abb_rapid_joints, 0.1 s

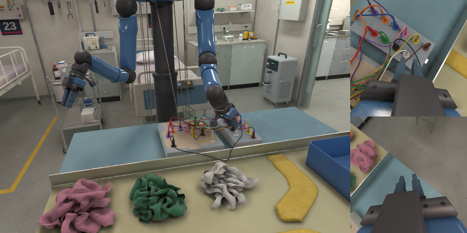R joints 42 3 122 0 -88 0, 433 -531 253, 45 -40 -80, -66 -75 0, 21. L joints -13 35 50 -28 -106 124, 566 210 115, -23 52 -82, 91 41 0, 21. Torso joints 836. Base. Camera 1483 -239 630, -89 17 -42, 20 98 -3
T_ROB_R: MoveAbsJ [41.8,3.2,121.9,-0.1,-88.2,-0.2], vmax, fine, tool0;
T_ROB_R: g_MoveTo 20.9;
T_ROB_L: MoveAbsJ [-12.8,34.6,50.5,-28.4,-105.6,124.2], vmax, fine, tool0;
T_ROB_L: g_MoveTo 20.9;
Set_torso [836.5];
Set_base [0.0,0.0,0.0];

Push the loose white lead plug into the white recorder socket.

T_ROB_R: MoveAbsJ [41.7,3.2,122.0,-0.1,-88.3,-0.1], vmax, fine, tool0;
T_ROB_L: MoveAbsJ [-11.7,28.2,68.0,-33.1,-110.6,110.0], vmax, fine, tool0;
